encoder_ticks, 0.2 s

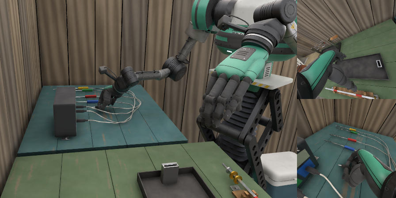R joints 11 21 -14 93 -22 -99 130, 469 -385 12, 43 -18 -88, -39 -92 -1, 0, tips 18 35 106, 19 56 108, 6 43 64, -10 41 57, -22 42 51. L joints 39 33 -18 104 32 -93 22, 549 249 239, 0 0 -100, -100 0 0, 96, tips 15 12 123, 21 -106 124, 4 -106 125, -13 -107 122, -28 -104 102. Torso joints 358. Base. Camera 985 509 422, -63 -71 -33, -76 65 7
2174,2288,1888,3108,1794,924,3531,0,18,35,106,19,56,108,6,43,64,-10,41,57,-22,42,51,2496,2429,1849,3236,2413,986,2303,96,15,12,123,21,-106,124,4,-106,125,-13,-107,122,-28,-104,102,358,0,0,2048

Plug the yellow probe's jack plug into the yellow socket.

2215,2273,1879,3124,1784,874,3503,0,19,38,105,20,54,107,6,44,63,-10,43,57,-21,42,52,2497,2429,1849,3234,2413,987,2302,96,15,12,123,21,-106,124,4,-106,125,-13,-107,122,-28,-104,102,359,0,0,2048
